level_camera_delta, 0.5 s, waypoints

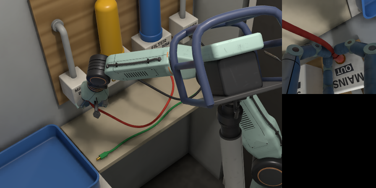R -234 1085 1021, -25 91 33, -88 -36 32, 4, tips 0 -4 131, 14 10 132, -8 2 131. Camera 1276, -4 72 70, 100 6 0

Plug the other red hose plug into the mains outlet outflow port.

R497500505500500500506t500518485i476484479m520491480
